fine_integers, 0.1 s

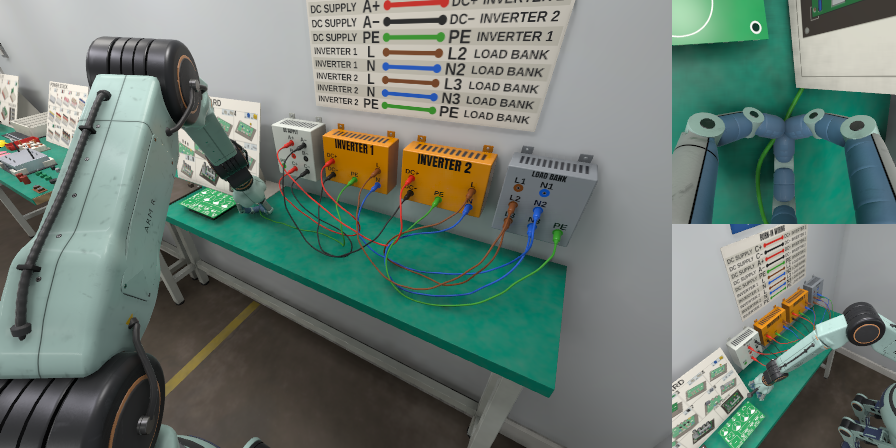R 541 392 5, 44 21 -87, 77 -58 25, 0, tips 0 -8 134, 5 5 135, -7 4 133. Camera -2 -275 519, 66 47 -58, 55 -84 -6
54103,39180,520,26632,14229,7836,0,0,-797,13381,533,525,13518,-669,392,13303

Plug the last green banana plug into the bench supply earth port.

54106,39176,518,26631,14226,7834,0,0,302,12578,-767,-475,12218,622,-379,12307
